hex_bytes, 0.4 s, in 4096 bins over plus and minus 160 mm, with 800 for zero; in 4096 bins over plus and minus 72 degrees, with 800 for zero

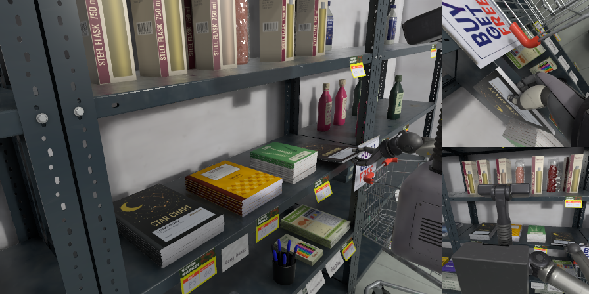R 485 414 1100, -65 -12 75, -8 99 9, 4, tips 13 40 102, 16 56 105, 3 57 105, -11 57 101. Base. Camera 459, -2 32 95, 100 5 0

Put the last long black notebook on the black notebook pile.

8024F0862863802805FFF800800800800800800800800800800800800800800800
